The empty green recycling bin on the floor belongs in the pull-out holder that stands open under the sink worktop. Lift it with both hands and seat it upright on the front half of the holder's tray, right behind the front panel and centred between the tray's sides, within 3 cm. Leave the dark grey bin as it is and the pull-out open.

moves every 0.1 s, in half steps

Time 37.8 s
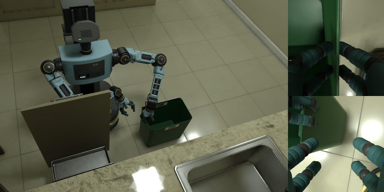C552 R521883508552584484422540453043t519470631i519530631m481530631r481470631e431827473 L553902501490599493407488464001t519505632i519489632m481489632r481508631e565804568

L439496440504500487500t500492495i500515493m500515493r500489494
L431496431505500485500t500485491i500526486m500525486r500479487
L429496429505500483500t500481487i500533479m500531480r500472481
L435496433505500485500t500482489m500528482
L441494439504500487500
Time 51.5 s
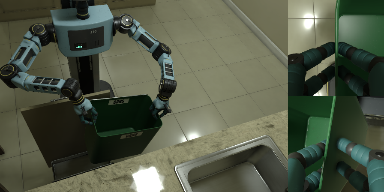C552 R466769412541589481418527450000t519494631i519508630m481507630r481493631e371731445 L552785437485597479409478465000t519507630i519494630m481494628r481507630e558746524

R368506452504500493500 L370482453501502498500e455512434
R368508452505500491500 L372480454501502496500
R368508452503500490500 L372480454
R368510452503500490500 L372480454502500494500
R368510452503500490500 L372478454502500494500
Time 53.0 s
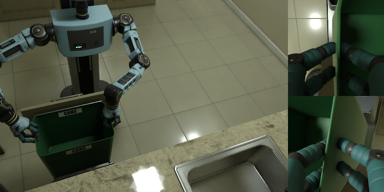C552 R405776388555582486424543452000t519494631i519508630m481507630r481493630e340730465 L492776414496599484407491465000t519507630i519494630m481494628r481507630e526739491

R501498502
R501500502 L501500502e491506495
R503506503e504508495 L501506502e492512498
R503516503e503518497 L503516503e492522498
R503528503e503532497 L501528502e494532498
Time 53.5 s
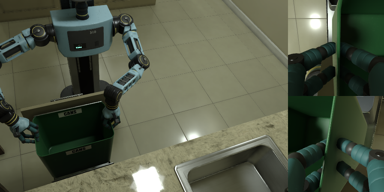C552 R405778388555582486423543452000t519494631i519508630m481507630r481493630e340731465 L492778414496599483407491465000t519507630i519494630m481494628r481507630e525741491

R503542505e503544497 L501542502e496542499
R503554505e503552497 L501554502e496550499
R503558503e503556497 L503558503e498552499
R505554504e504556495 L503554505e498552499
R505550504e504554495 L503550505e498550499
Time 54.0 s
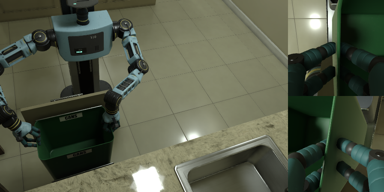C552 R405788388555582486423543452000t519494631i519508630m481507630r481493630e340740465 L492788414496599483407491465000t519507630i519494630m481494628r481507630e525751492

R503546505e503552497 L501546504e497548497
R503548505e503552497 L501548502e497548497
R503550505e503554497 L501550502e497550497
R503550503e503554497 L501550502e497550497
R503548503i500472482m500474484e503554497 L501548502e497550497
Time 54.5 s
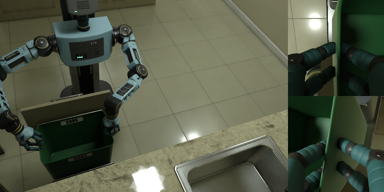C552 R405798388555582486423543452000t519494631i519508630m481507630r481493630e340751465 L492798414496599483407491465000t519507630i519494630m481494628r481507630e525761492

R503550503e503556497 L501550502e497552497
R503552503e503558497 L501554502e496554499
R503548503e503556497 L501550502e497550497
R503550503e503556497 L503550503e496550499
R503544503e503550497 L503544503e497546497
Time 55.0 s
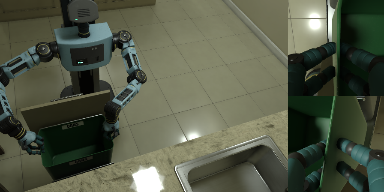C552 R405809388555582486423543452000t519494631i519508630m481507630r481493630e340762465 L492809414496599483407491465000t519507630i519494630m481494628r481507630e525772492

R503544505e503550497 L503544503e497546497
R503542503e503550497 L501542502e497546497
R503546503e503552497 L501546502e497548497
R503548503e503554497 L501548502e497548497
R503548503e503552497 L501548502t500483491i500529479m500522486r500477486e499548498
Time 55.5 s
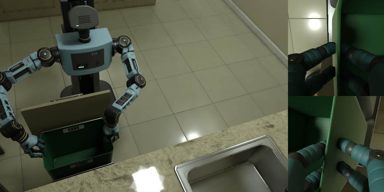C552 R405819388555582486423543452000t519494631i519508630m481507630r481493630e340772464 L492819414496599483407491465000t519507630i519494630m481494628r481507630e525782492

R503548503e503554497 L501548502e499550498
R503550503e503556497 L501550502e497552497
R503550505e503556497 L501550502e496552499
R503546505e503552497 L501546502e496548499
R503542503e503550497 L501544502e497544497
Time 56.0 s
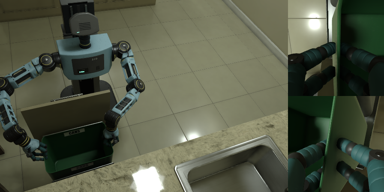C552 R405831388555582486423543452000t519494631i519508630m481507630r481493630e340782465 L492830414496599483407491465000t519507630i519494630m481494628r481507630e525793492

R503536503e503548497 L501536502e497542497
R503528503e503542497 L501528502e497536497
Re503528497 Le497522497
hold
hold
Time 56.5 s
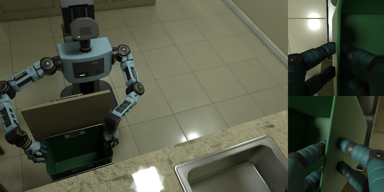C552 R405836388555582486423543452000t519494631i519508630m481507630r481493630e340789465 L492836414496599483407491465000t519507630i519494630m481494628r481507630e525799491

hold
R503526503 L501526502
R503550503 L501552502
R503566503 L501568502
R503566503 L501564502
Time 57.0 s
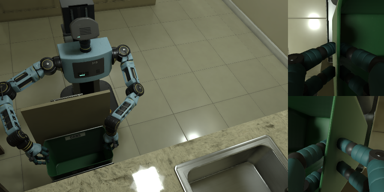C552 R405843388555582486424543452000t519494631i519508630m481507630r481493630e340791464 L492844414496599483407491465000t519507630i519494630m481494628r481507630e525802492

R503558503 L501556502
R503548503 L503546503
R503530503 L501532502
L501516502
hold
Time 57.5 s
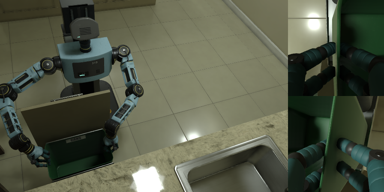C552 R405851388555582486424543452000t519494631i519508630m481507630r481493630e341793464 L492851414496599483407491465000t519507630i519494630m481494628r481507630e524805493

R503500505
R503500503
hold
R503500503500500500500t500511494i500485492m500486493r500516491 Lt500491496i500516491m500512494r500488494
R503496503t500500501i500501500m500501500r500501500 L503496503t500499500i500499500m500499500r500499500
R499480502t500498500i500502500m500502500r500498500 L505482504t500502500i500498500m500498500r500502500
R496456499499500498500t500496500i500503500m500503500r500496500 L509456505499500498500t500504500i500496500m500496500r500504500
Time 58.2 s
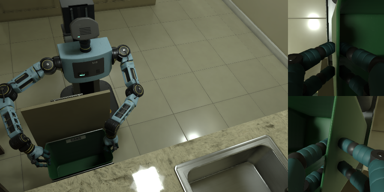C552 R405851388555583486423543452002t519493632i519511631m481510631r481492631e341793464 L492851414496599483407490465000t519508630i519492630m481492629r481508631e524805493

R488426497t500488499i500509500m500509500r500489500 L515428505t500511500i500489500m500489501r500512500
R483406495496500501500t500474498i500522499m500523499r500475499 L521404506497500495500t500526500i500475500m500475501r500526499
R481398492493500504500t500473498i500521500m500522500r500473499 L523398507498500493500t500522501i500478501m500479502r500522500
R482400490489500509500t500484500i500515500m500516500r500483500 L522400504498500487500t500514500m500485501r500515500e504456487
R483408487488500511500t500496501m500507500r500494500 L522408502499500483500e494456484
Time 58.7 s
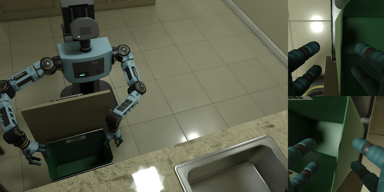C552 R402833387554583483423540450049t519465630i519531631m481531631r481467631e339789465 L496833415500598481406494465047t519533631i519470631m481470631r481532631e528798492

R486418485488500511500 L523420499499500483500m500497500
R488438486491500510500 L521438500500500487500
Rr500501500
R499482498 L506484502
hold
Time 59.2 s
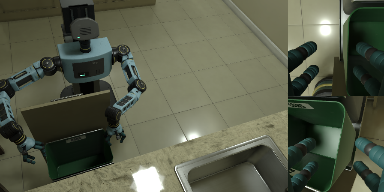C552 R400822384549584478421532448050t519467631i519533631m481533631r481466631e340787464 L499822414508598481406501465049t519533631i519468631m481468631r481533631e527792490

hold
hold
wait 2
L503500503
R501500502
hold
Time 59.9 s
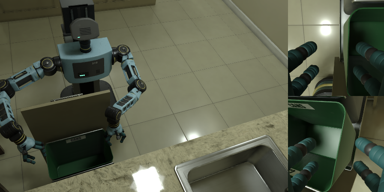C552 R400822384549584478421532448050t519467631i519533631m481533631r481467631e340787464 L499822414508598481406501465049t519533631i519468631m481468631r481533631e527792490

L501500502
hold
hold
hold
hold
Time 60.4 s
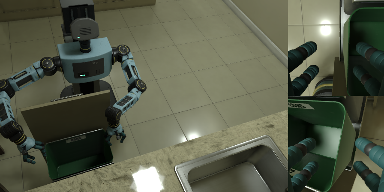C552 R400822384549584478421532448050t519467631i519533631m481533631r481467631e340787464 L499822414508598481406501465049t519533631i519468631m481468631r481533631e527792490

hold
hold
hold
hold
hold
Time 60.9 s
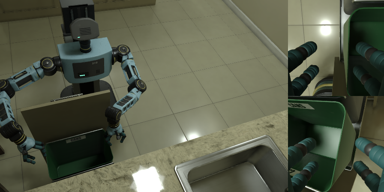C552 R400822384549584478421532448050t519467631i519533631m481533631r481467631e340787464 L499822414508598481406501465049t519533631i519468631m481468631r481533631e527792490

done
